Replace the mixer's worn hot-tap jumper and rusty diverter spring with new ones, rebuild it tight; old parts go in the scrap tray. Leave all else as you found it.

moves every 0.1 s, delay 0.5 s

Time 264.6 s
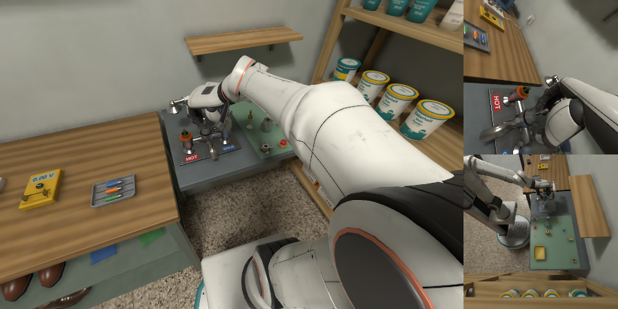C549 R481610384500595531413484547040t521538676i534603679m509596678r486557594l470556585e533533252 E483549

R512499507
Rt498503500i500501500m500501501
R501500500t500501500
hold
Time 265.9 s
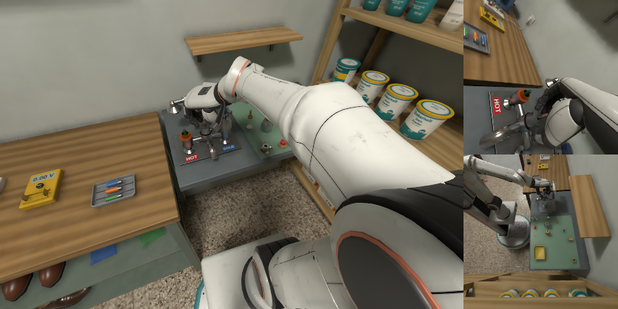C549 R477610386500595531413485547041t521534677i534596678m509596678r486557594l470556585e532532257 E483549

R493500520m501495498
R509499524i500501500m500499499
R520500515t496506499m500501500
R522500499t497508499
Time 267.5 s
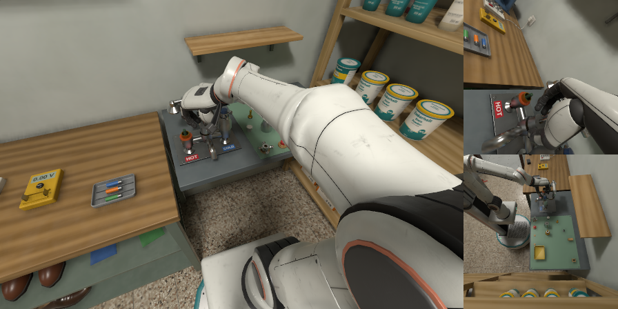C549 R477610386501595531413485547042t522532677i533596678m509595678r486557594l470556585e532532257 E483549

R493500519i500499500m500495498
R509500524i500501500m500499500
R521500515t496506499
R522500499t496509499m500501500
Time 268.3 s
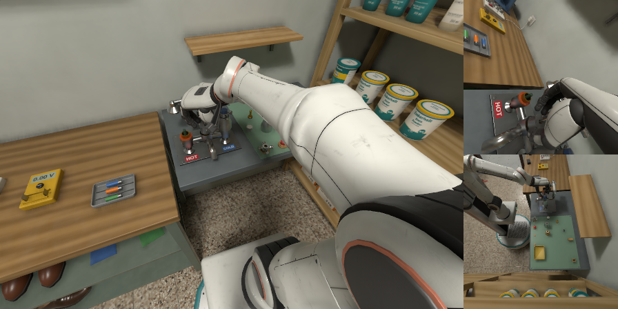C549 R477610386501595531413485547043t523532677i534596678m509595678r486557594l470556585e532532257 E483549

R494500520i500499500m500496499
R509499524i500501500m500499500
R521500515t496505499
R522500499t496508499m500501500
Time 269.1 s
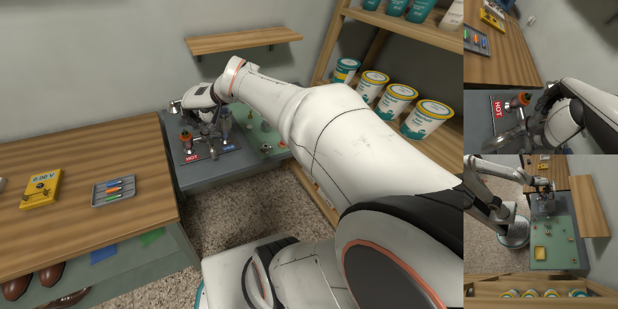C549 R477610386501595531413485547042t523532677i534595678m509595678r486557594l470556585e532532257 E483549

R494500520i500499500m500495499
R509499524i500501500m500499500
R520500514t496506499
R522500499t497509499i500501500
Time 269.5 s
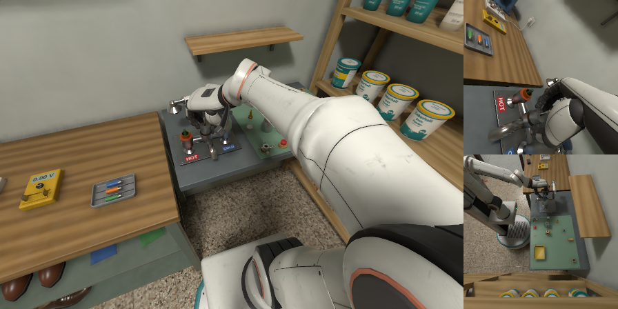C549 R477610379500595532413484547040t521538676i534597678m509602679r486557594l470556585e535533250 E483549

R508499480t499504500
R491499472t500501500m500501500
R480500484t501499500i499491499
R480500503i500496500m500493498
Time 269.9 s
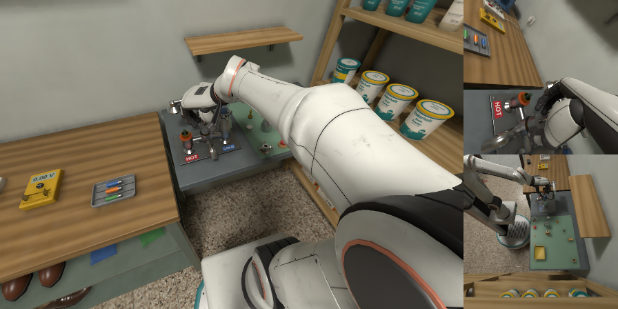C549 R477610386501595531413485547042t523532677i533595678m509595677r486557594l470556585e532532257 E483549

R493500520i500499500m500495499
R509500524i500501500m500499500
R520500515t496506499
R522500499t496509499
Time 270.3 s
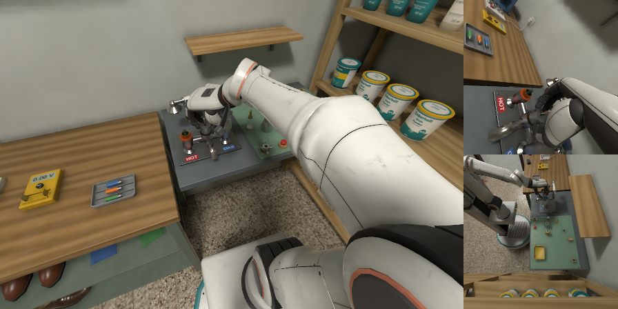C549 R477609379500595532413484547040t521538677i534597678m509602679r486557594l470556585e535533250 E483549

R508499480t498504499
R491499472t499500500
R480499484t501499500i500491498
R480500502i500496499
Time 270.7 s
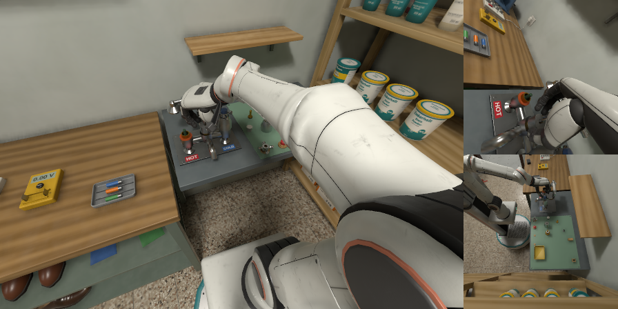C549 R477610386501595531413485547042t523532677i533595678m509595678r486557594l470556585e532532257 E483549

R496500512i500499500m500496499
R511500511i500501501m500499500
R512499507
Rt499502500m500501500
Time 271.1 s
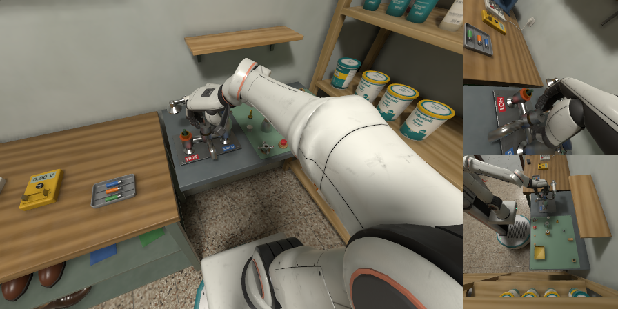C549 R477609379500595532413484547040t520538676i533597678m509601679r486557594l470556585e535533250 E483549

hold
R501500500
hold
hold
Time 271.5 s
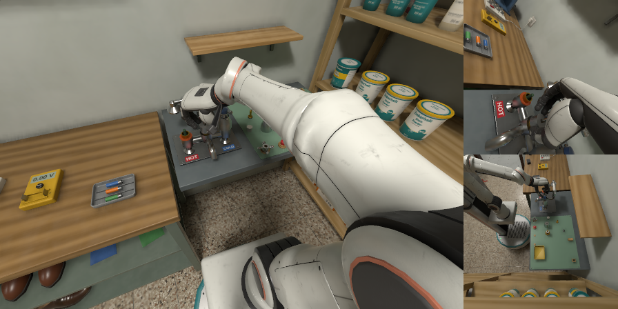C549 R477609383500595531413485547038t522536676i534596678m509595678r486557594l470556585e533532254 E483549

R498500508
R498499514
R509500507t500501500
R517500496
R506499490t501502500
R490499491499501500500t501501500
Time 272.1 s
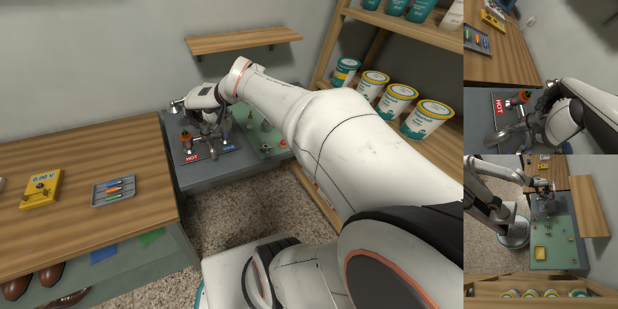C549 R477609384500595531413485547038t521537677i534596678m509596678r486557594l470556585e533532255 E483549

R489499494496505498500i499495499
R495498499494509497500
R498497501493511497500i500500499
R499497501493511497500i500501500
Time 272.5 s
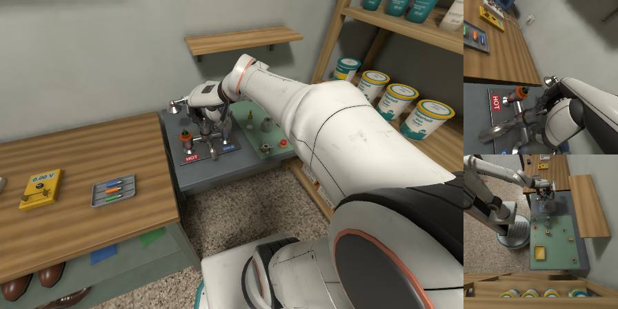C549 R481609385500595532413484547041t521536677i534601679m509596678r486557594l470556585e532532254 E483549

R500497501496507498500
hold
hold
hold
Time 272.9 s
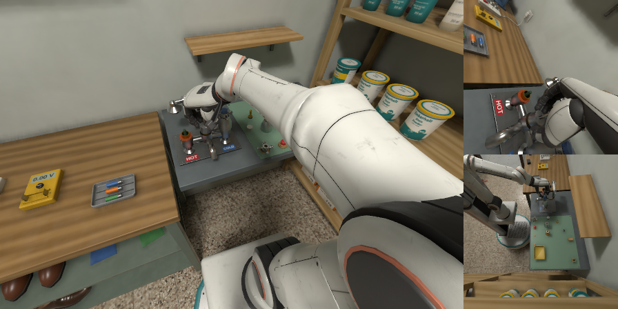C549 R477609383505597525418490556037t521537677i533595678m509596678r486557594l470556585e533532256 E483549

Rt500506500i500495500m500495500
hold
Rt500506500i500494500m500495500
Rt500505498i500498499m500499499
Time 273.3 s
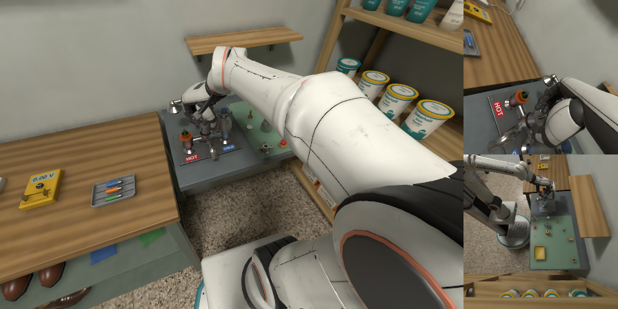C549 R477609383509598519422495563038t522537677i533597678m509596678r486557594l470556585e533532258 E483549

Rt501513496i499494498m500496498r500500497l501500497
Rt502521494i499491497m500492497r500500496l501501496
Rt502522494i498489497m500491497r500500496
Rm500490496r500500496l501501496
Rr500500496
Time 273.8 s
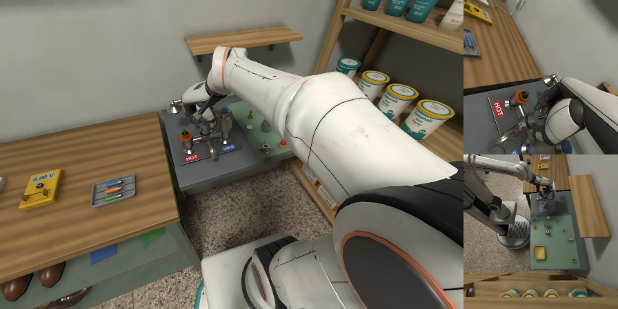C549 R477609383509598519422495563032t521540677i534593679m509593678r486557594l470556585e533532257 E483549

Rt503520494r500500496l500501497
Rm499491497r499501496l500501497
R501499500500498500500
R501499500500493500500r500501496l500501497
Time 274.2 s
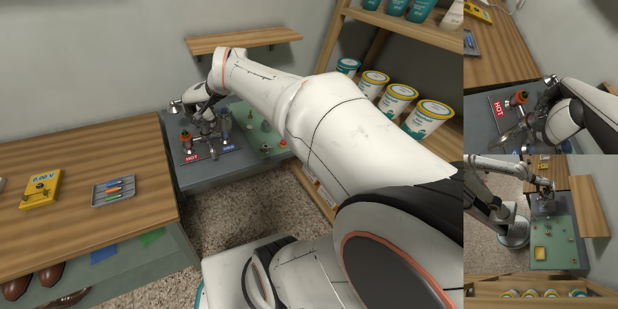C549 R477609383509598519422495563029t521542676i534593678m509592678r486557589l470557581e533532257 E483549

R501498500500488500500
R502498500500485500500i499489497r500501497l500501497
R502497500500484501500
R501497500499486501500r499502499
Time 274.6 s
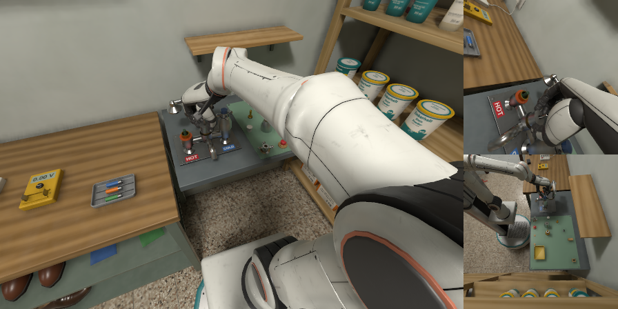C549 R477609383509598519422495562029t521542676i534593678m509592677r486558584l470558576e533532258 E483549

R501498500499491500500
R501499500500496500500
Rr500502499
hold
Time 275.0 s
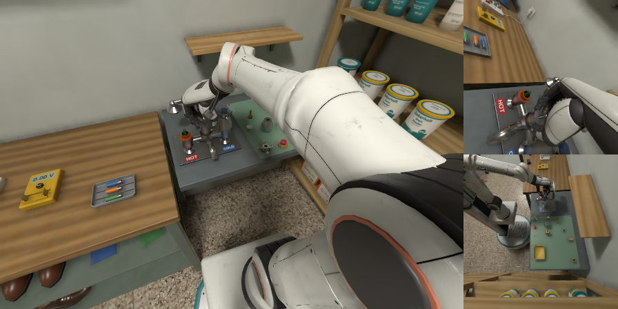C549 R478608383506598521412495547029t521542676i534593678m508592677r486558581l469559573e531531261 E483549

hold
hold
hold
hold
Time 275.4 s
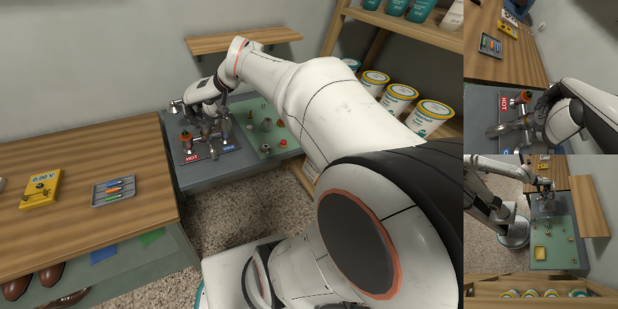C549 R478607383503598522407495536029t521542676i534593678m508592677r486560580l469559573e531531263 E483549

R501499499
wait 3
R500492500
R500483500
R501476499
R501471499t504520495i497488497
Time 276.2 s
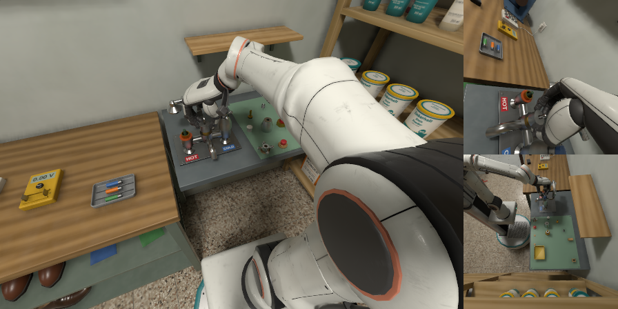C549 R478607383503598521407495536029t521542676i534593678m508592677r486561579l469559572e531531263 E483549

R503468500
R507468499
R522472495499500500500
R537480493
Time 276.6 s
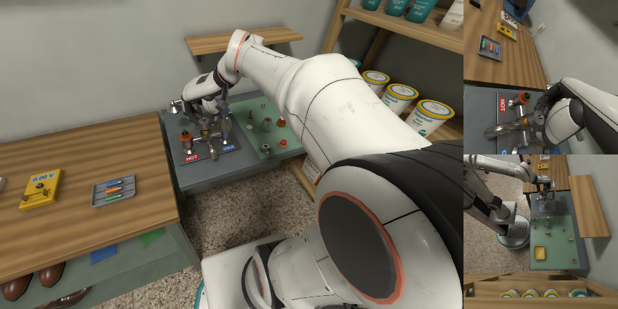C549 R478601383503598521407495536029t521542676i534593678m508592677r486561579l469559572e531531262 E483549

R548494495500499500500
R553506498
R553516503499499499500
R551523508
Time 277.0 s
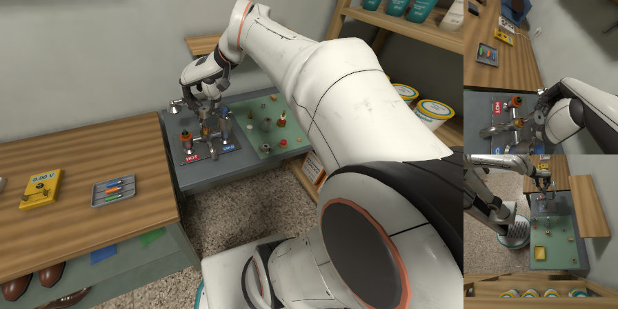C549 R482588382503598521407495536029t522542677i533593678m508592677r486561579l469559572e531531260 E483549

R547531512498499499500t501520494
R544535515
R538539517
R532543517
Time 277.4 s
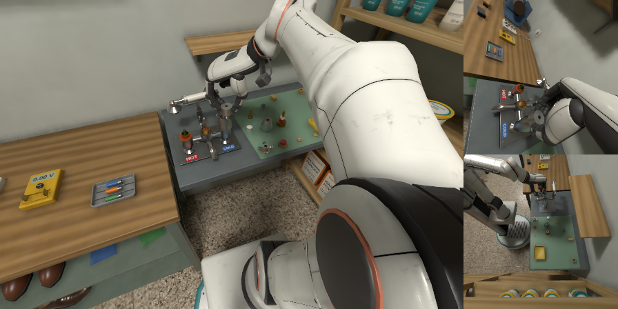C549 R503589381502597522406494534029t522542677i533593678m508592677r486561579l469559572e528532258 E483549

R525548517
R517549514500499499500
R510544508
R504536503
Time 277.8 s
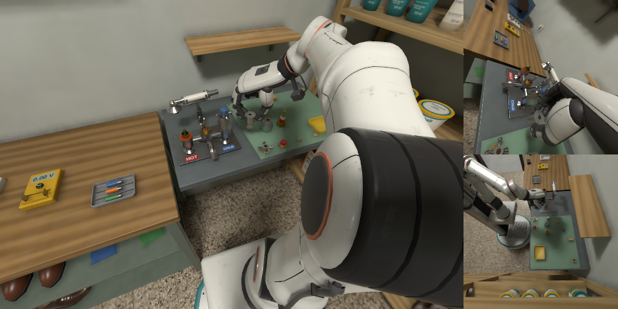C549 R522603387501598521406494533029t522542676i533593678m508592677r486561579l469559572e528531268 E483549

R501524500
R500513499
R500505499
hold
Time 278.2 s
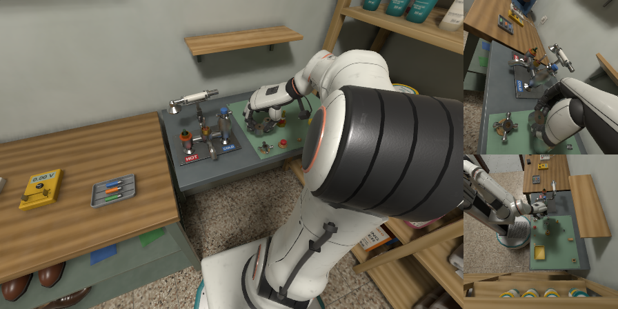C549 R530623393501598520406494533029t522542676i533593678m508592677r486561579l469559572e532531280 E483549

hold
Rt501510498i499494499m500496499
R500503499t500501500i500499500m500499500
R500502499t500499500i500501500m500501500
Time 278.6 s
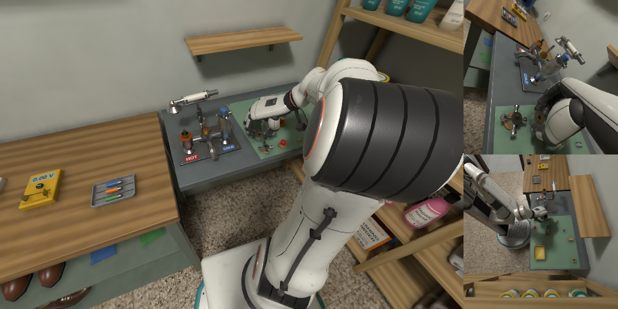C549 R530630393502598521406495533029t521542676i533593678m508591677r486561579l469559572e533531283 E483549

Rt500499500i500502500m500502500
Rt500499500i500503500m500503500
Rt500498500i500503500m500503500
Rt500495499i500504499m500505500r500497504l501498504
Rt500496500i500502500r500496505l500498504
Ri500501500m501502501r500498509l501497508
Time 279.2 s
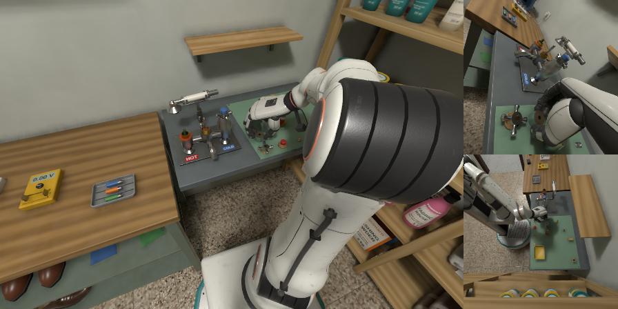C549 R531630393502598521406495533033t521539677i533594678m508593677r486561579l469559572e533531282 E483549

Rr500499505l500499505
R500499500r500500503l500500504
R499499500r500500503l501500502
Rr500500503l501500502
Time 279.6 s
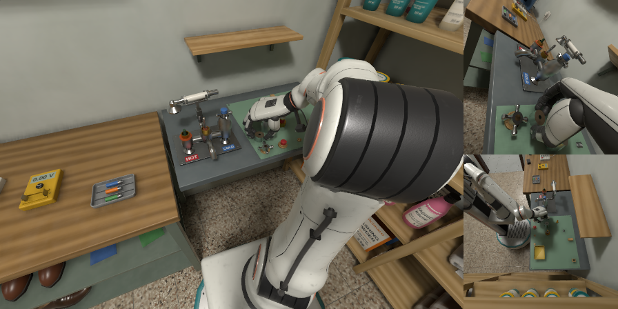C549 R530631393502598521406495533040t521536676i533598678m508597677r486559582l469558574e533531282 E483549

Rr500500503l501500502
Rr500500503l500500502
hold
R500494499l500499501
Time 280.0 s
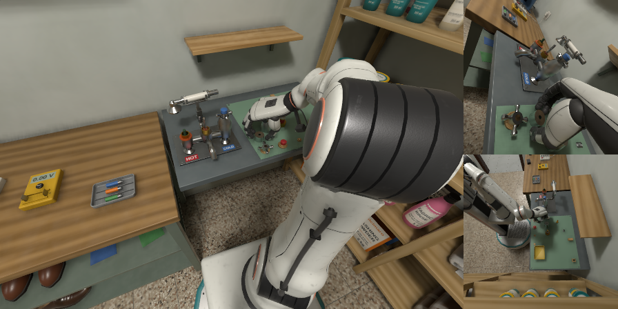C549 R530630393502598521406495533043t521535677i533599678m509598678r486558588l469556581e533531283 E483549

R500486500l501499501
R500480500
R501479500
R500484499
R500492499
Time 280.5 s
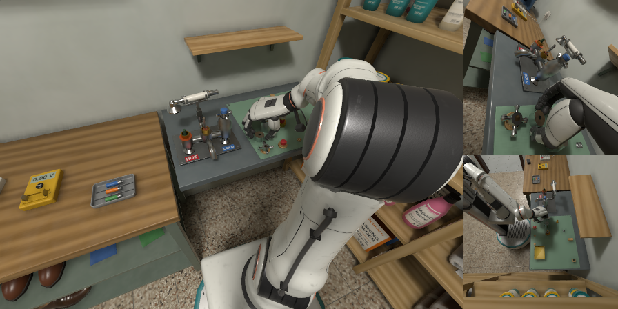C549 R530630393502598521406495533043t521535677i533599678m509598678r486557593l469556584e532531282 E483549

hold
R500500500
hold
Rt500499500i500502500m500499499
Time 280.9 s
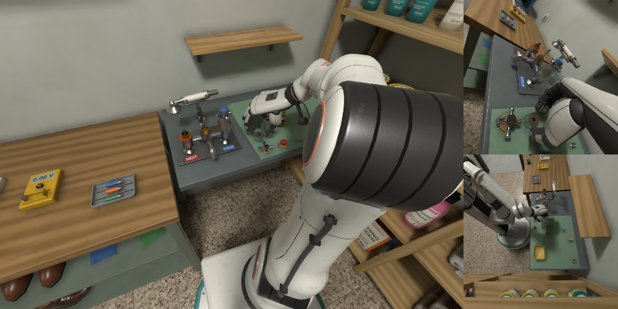C549 R530622393502598521406495533043t521535677i533599678m509598678r486557593l470555585e532531280 E483549

Rt500488502i498515503m499488492
Rt500471502i495532502m498469468
Rt501459499i492538499m499468446
Rt501463496i492533495m501481447
Ri493518496m501497467
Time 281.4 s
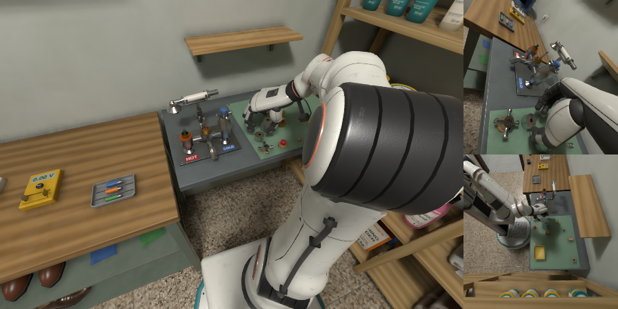C549 R530621393502598521406495533043t521535677i533599678m509598678r486557593l470555585e532531280 E483549

Rm501498487
Rm501499492
hold
Rm500500496
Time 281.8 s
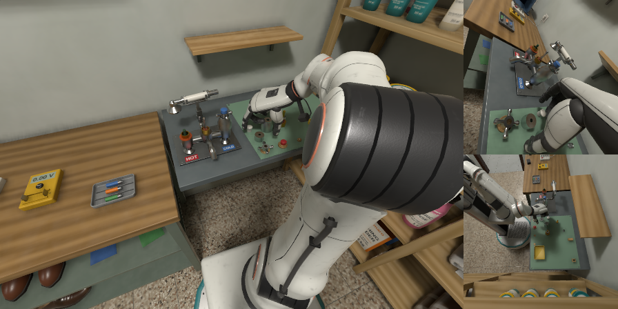C549 R530621393502598521406495533087t521494677i525641679m508563623r486557593l470555585e532531280 E483549

hold
hold
hold
R500492499t500507502i500499501
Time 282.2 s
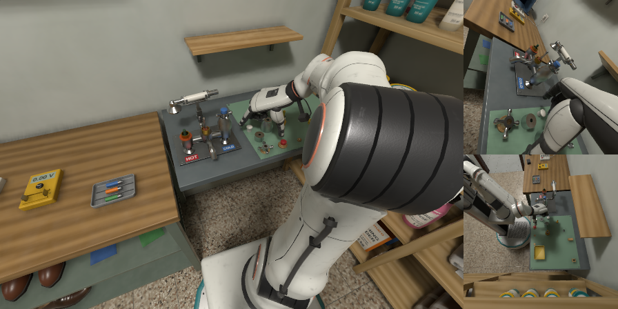C549 R530621393502598521406495533099t522485675i521648676m509562607r486557593l470555585e532531280 E483549

R499482499500502500500t500513502i500494502
R493469499500506501500t500517501i500488501
R487461497500510501500i500488501
R482462495500514501500t500510500i500489500
R479469494501517502500t500511500i500489500
R477478495501518503500t500515500i500489500
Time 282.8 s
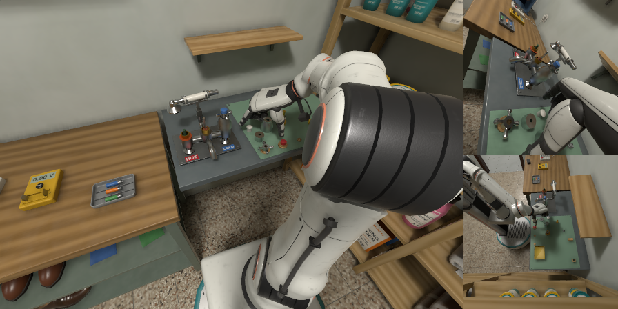C549 R530619393502598521406495533095t522488676i521647677m509562606r486557593l470555585e531531278 E483549

R477482495501518503500i500490500
R477486494500518502500t500509497i500489500
R477489494500518502500t500508492i500489496
R477492494501518502500t500509485i500489490
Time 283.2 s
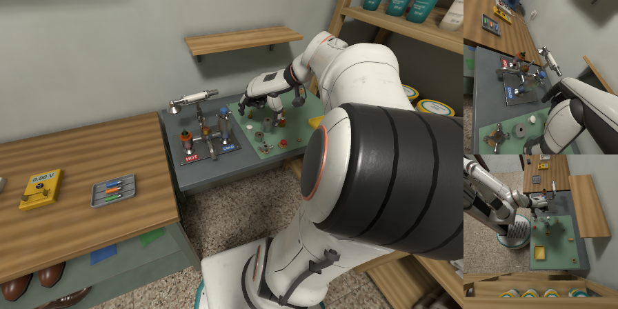C549 R524604392504598520413494549070t522505677i522631678m509562606r486557593l470555585e528531266 E483549

R477492494501518503500t500507487i501488481
R478494494501517503500t500503491i502489483
R478496495501517503500t502507492i502490490
R478497495500516502500t502511494i501491497
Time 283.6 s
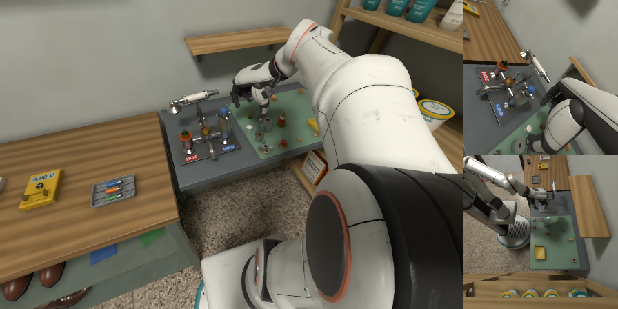C549 R514597389506598518430491571047t522521675i522616678m509562606r486557593l470555585e527532254 E483549

R478497495500516502500t502511496i501494499
R478498495500517502500i501494500
R477500494500518503500i501495500
R477501495500518503500
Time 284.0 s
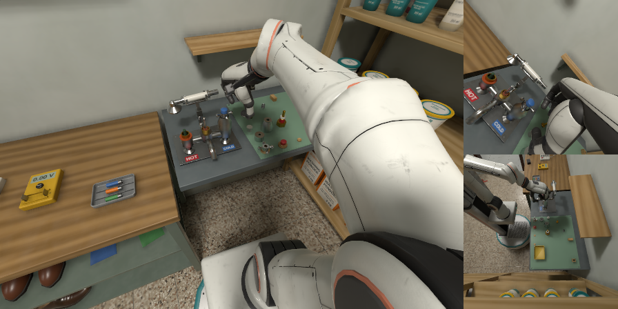C549 R504594387507598517452489587030t522529660i523600658m509562606r486557593l470555585e532534247 E483549

R477501495500518502500t500501500
R477502495500518502500t500502500
R477503495500519502500t500503500
R478504495500519502500t500500499i500497499
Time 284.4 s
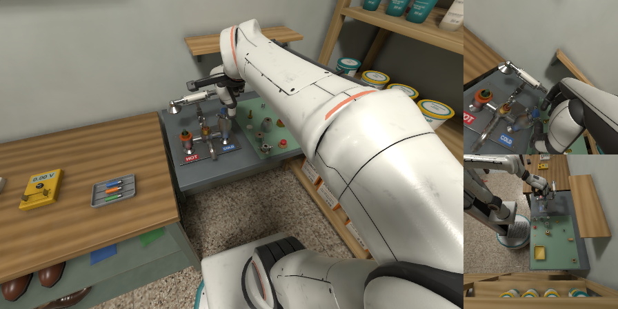C549 R495594385508599515476488596014t525541655i525591657m509562605r486557593l470555585e538534248 E483549

R478505495500518502500t500504498i501493497m500500497r500500497l500501497
R478507495499518502500t500501499i500498499m501500500r500499500l500501500
R478508495499518502500t499501501i499502501m500500501r500500501l500500501
R478510494499518502500
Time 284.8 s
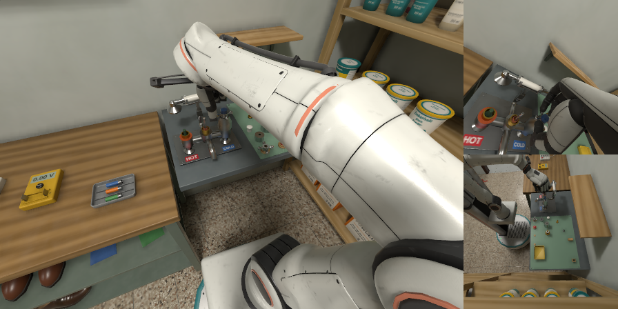C549 R485595382508599513505487599011t525543655i525589657m509562605r486557593l470555585e539532256 E483549

R478511494499518503500t500500501
R478514495499518503500
R479518495499518502500
R484523496498513501500
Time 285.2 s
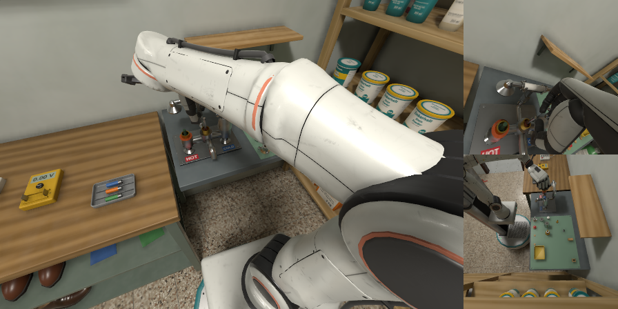C549 R475597380508599511533487594007t525546653i526585655m509562604r486557592l470556584e533531267 E483549

R492526498499507501500
R498522499499503501500
R500514499
R501506499
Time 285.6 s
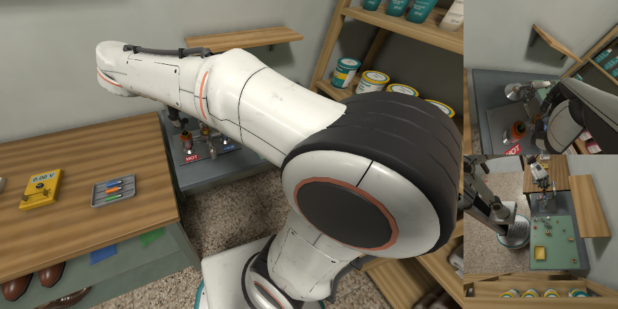C549 R465602378507599509558489581008t524545655i525588657m509562605r486557594l470556585e522531277 E483549

hold
hold
hold
hold
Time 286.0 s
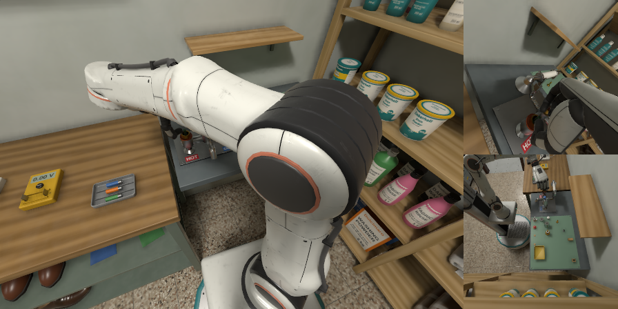C549 R461612377507600507566490574008t524545655i525588657m509562605r486557594l470556585e517532281 E483549

hold
hold
R502499500
hold
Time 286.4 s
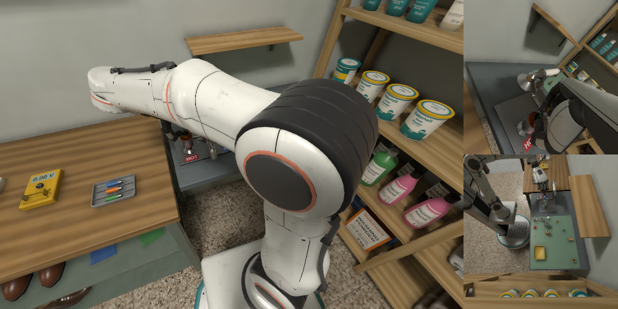C549 R461613377507600507566491575008t524545655i525588657m509562605r486557594l470556585e517532281 E483549

hold
R501500500t500501500i500499500
Rt500505500i501495500
Rt500505500
Rt500504500i501495500
Rt500503500i500495500
Ri500495500
Rt500503500i500495500
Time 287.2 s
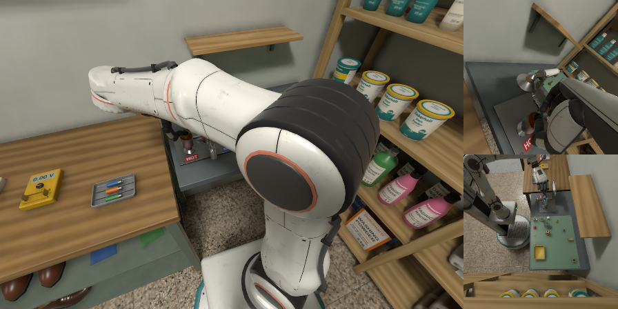C549 R461613377507600507566491575006t525547655i525587657m509562605r486557594l470556585e517532281 E483549

Rt500499499i500499499
Rt500502498i500497498m500500499r500500498l500500498
Rt501504497i501495497m500500495r500500496l501500496
Rt501505497i501495497r500500496
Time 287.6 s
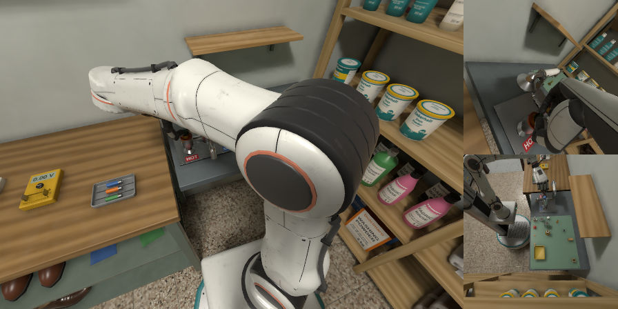C549 R461613377507600507566491575000t525551655i526581657m509562605r486557594l470556585e517532281 E483549

Rt501506498i501495498m500500495r500500496l501501496
Rm500500496r500500496l501501496
Rm500500496r500500496
Rt500505498m500500496r499501496l500501497
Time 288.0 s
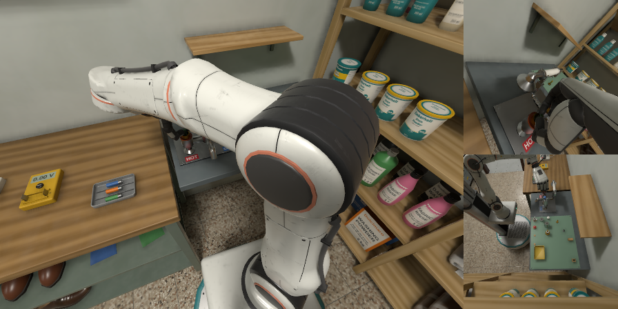C549 R461613377507600507566491575000t525551654i526579656m509562603r486557592l470556583e517532281 E483549

Ri501495497m500500496r499501496l500501497
R501494500m500500496r500501496l500501497
R501487500m500500496r500501496l500501497
R503479499
